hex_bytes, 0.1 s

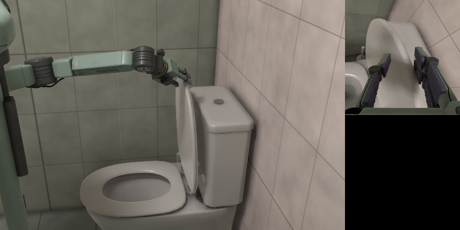R 39 509 1351, 52 55 66, 84 -48 -26, 45. Camera 1410, 0 43 90, 100 -1 0

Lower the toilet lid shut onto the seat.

81D6F876A7FC79B75AAF1
